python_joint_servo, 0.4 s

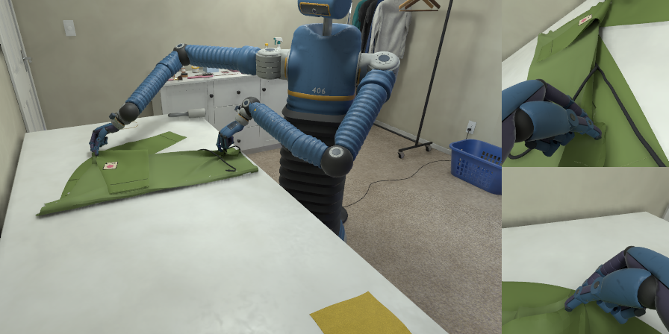R joints 88 105 -108 102 29 -43 135, 501 -922 27, 61 0 -79, 0 -100 -1, 0, tips 20 38 144, 15 53 141, 7 38 66, -10 36 58. L joints 65 -9 -94 118 28 -91 88, 279 -380 29, -11 -16 -98, -82 58 0, 0, tips 17 -46 143, 14 -61 142, 6 -37 67, -9 -36 58. Torso joints 331. Camera 1633 191 682, -85 -28 -45, -32 95 1
right.servo_j([1.529, 1.832, -1.887, 1.772, 0.515, -0.759, 2.365])
right.gripper.move(0.000)
right.move_thumb(0.020, 0.038, 0.144)
right.move_index(0.015, 0.053, 0.141)
right.move_middle(0.007, 0.038, 0.066)
right.move_ring(-0.010, 0.036, 0.058)
left.servo_j([1.130, -0.149, -1.643, 2.060, 0.480, -1.589, 1.539])
left.gripper.move(0.000)
left.move_thumb(0.017, -0.046, 0.143)
left.move_index(0.014, -0.061, 0.142)
left.move_middle(0.006, -0.037, 0.067)
left.move_ring(-0.009, -0.036, 0.058)
torso.move(0.331)

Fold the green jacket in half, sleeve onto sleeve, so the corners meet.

right.servo_j([1.532, 1.810, -1.885, 1.767, 0.507, -0.776, 2.375])
right.move_thumb(0.019, 0.082, 0.131)
right.move_index(0.022, 0.013, 0.116)
right.move_middle(0.007, 0.037, 0.066)
left.servo_j([1.122, -0.219, -1.614, 2.010, 0.497, -1.706, 1.479])
left.move_thumb(0.020, -0.082, 0.131)
left.move_index(0.022, -0.013, 0.116)
left.move_middle(0.007, -0.037, 0.066)
left.move_ring(-0.009, -0.036, 0.057)
